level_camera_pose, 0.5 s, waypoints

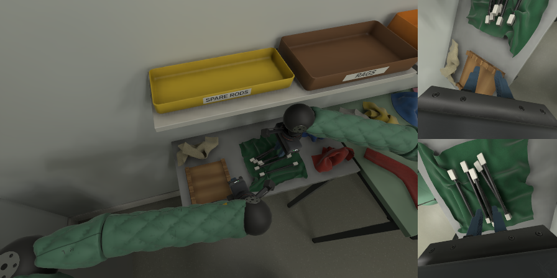R 259 686 365, 0 100 0, -25 0 97, 22. L 79 674 220, -8 79 61, 37 60 -71, 34. Base. Camera 748, -2 85 52, 100 3 0
R565672341500600500475500597022 L520669305492579561537560429034 B500500500

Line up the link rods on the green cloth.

R560677339492600497465500594019 L520669305492579561537559429034
